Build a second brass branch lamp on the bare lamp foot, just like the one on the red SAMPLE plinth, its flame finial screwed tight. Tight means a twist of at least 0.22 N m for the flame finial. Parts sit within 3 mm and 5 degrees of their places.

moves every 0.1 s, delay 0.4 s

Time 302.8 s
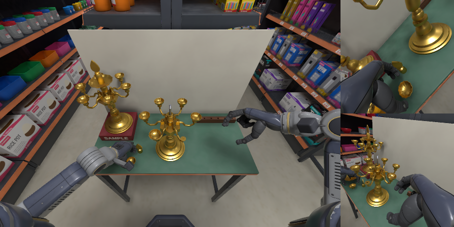C547 R549593317447585495462482591056t515512624i524582625m507583626r490541566l479539560e599612245 L447651322500600500472500404063t515492624i523414626m506414625r490460566l478461559e384605241 E500547

L503514498t500488500i500511500m500512500
L501516499500500500500t500498500i500504500m500503500
L500514499t501497500i500502500m500501500r500500499
L500511499t501494499i500502499m500503499r500500497l501499498
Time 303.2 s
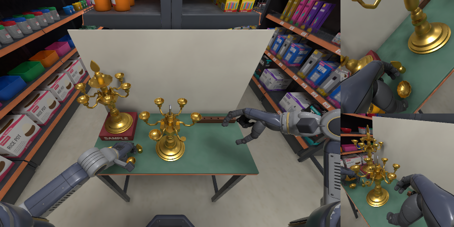C547 R549593317447585495462482591056t515512624i524582625m507583626r490541566l479539560e599612245 L448652321500600500472500404055t515488624i523418625m506418625r490460566l478461559e385606240 E500547

L500505499t501492499i500503500m500504499
Lt500492499i500505500m500505499r500500497l501500497
Lt500492499i500505500m500505500r500500497l500500498
Lt500492499i500505499m500506499l500500498
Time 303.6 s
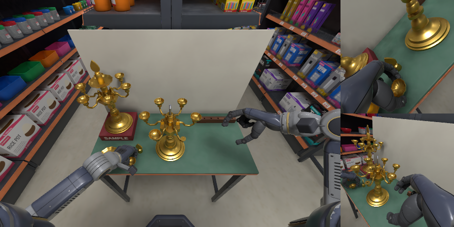C547 R549593317447585495462482591056t515512624i524582625m507583626r490541566l479539560e599612245 L448659321500600500473500404041t515481624i523425625m506425625r490460565l478461559e386608239 E500547

Lt500492498i500505499m500506499r500500497l500500498
Lt500495499i500504499m500504499l500499498
Lt500496500i500503500r500499497l500499498
Ll500499498
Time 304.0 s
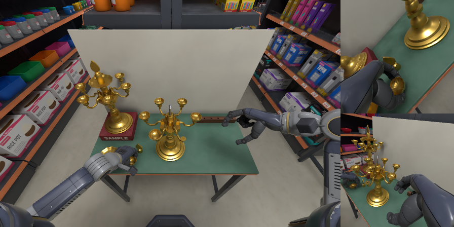C547 R549593317447585495462482591056t515512624i524582625m507583626r490541566l479539560e598612245 L448660321500600500473500404030t515474624i523429625m506429625r490460561l479460556e387608239 E500547

Li499502500m500502500
Lt501497499i499501500r499499500
L499498499t501498499m500501500r500499501l500500501
L500489499i500501500r500500502
L500478500t500499500r500500502l501501502
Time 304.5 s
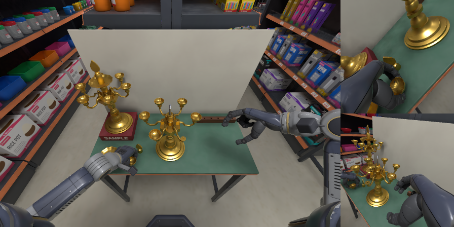C547 R549593317447585495462482591056t515512624i524582625m507583626r490541566l479539560e599612245 L448660321500600500473500404030t515475624i524430625m506430625r490459558l478459553e387608238 E500547

L499469506501503500500r500500502l501501502
L497464514502508501500t500497500m500502500r500500502
L496458524503513501500
L497452529504515501500t500497500i500502500
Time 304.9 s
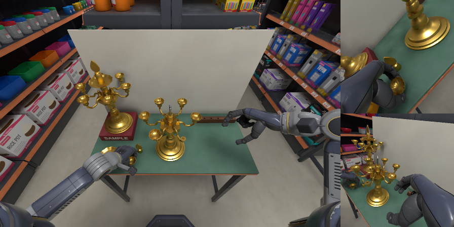C547 R549593317447585495462482591056t515512624i524582625m507583626r490541566l479539560e599612245 L448658321500600500473500404031t516475624i523429625m506430625r490458559l478459553e386608239 E500547

L499446525504514501500t500498500l500500501
L501441516503512501500t500499500i500501500r500500501e485462530
L505438507502510500500r500501502l500500501e488461527
L509437501502508500500t500499500l500501501e492463525
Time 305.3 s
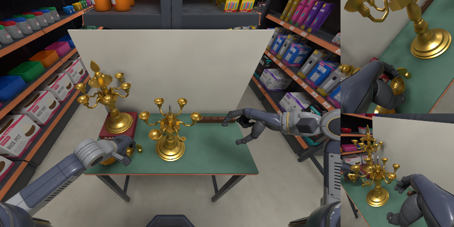C547 R549593317447585495462482591056t515512624i524582625m507583626r490541566l479539560e598612246 L447642327499600503462502407031t516475624i524429626m506430625r490459561l479460555e381601248 E500547

L514442498501505500500m500501500l500501502e497466527
L520449498500502500500r500500501e503469532
L528460499r500500501e508471536
L535470499t500499499e514472539
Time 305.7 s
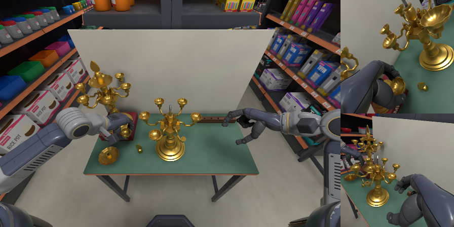C547 R549593316447585495462482591056t515512624i524582625m507583626r490541566l479539560e599612245 L448617336499600508445506416031t516476625i524430626m506430626r490459562l479460556e375585262 E500547

L546480495500498500500r500500501e523472545
L557486490499496499500e533473551
L561494484499496499500t500499500e542476551
L561502481500497500500
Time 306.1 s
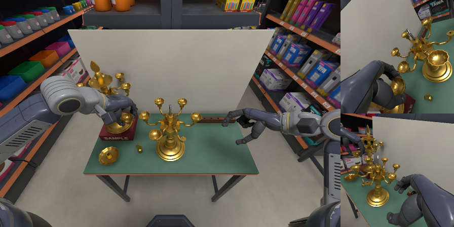C547 R549593316447585495462482591056t515512624i524582625m507583626r490541566l479539560e599612245 L457594335499600509441506419031t516477625i524430626m506430626r490460564l478461558e376570276 E500547

L557511478500497500500
L551518478499497499500
L539519483e541499522
L526515489500499500500e529500514
